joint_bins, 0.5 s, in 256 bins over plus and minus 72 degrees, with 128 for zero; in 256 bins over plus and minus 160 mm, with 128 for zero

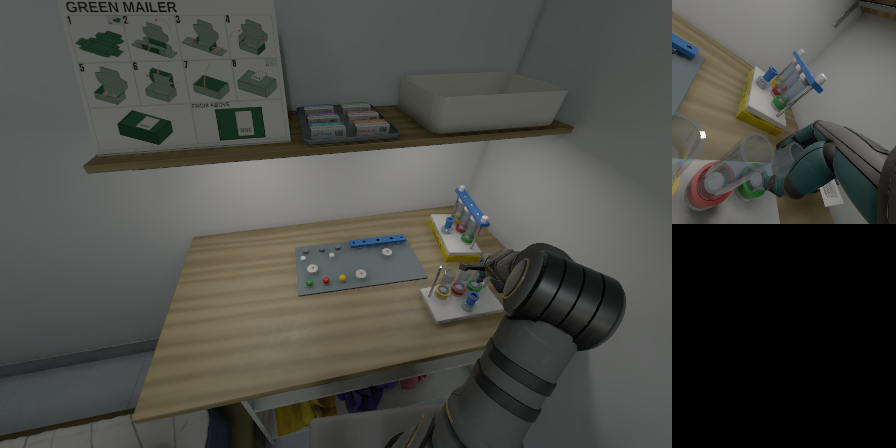R joints 49 31 9 103 26 3 -33, 478 -336 93, 10 -7 -99, 81 -57 12, 25, tips 12 19 105, 17 57 105, 4 57 105. Torso joints 528. Base. Camera 24 149 710, 76 -8 -64, -10 -99 0

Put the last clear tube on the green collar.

128 128 128 128 128 128 128 92 127 114 131 129 138 130 128 133 130 128 128 128 128
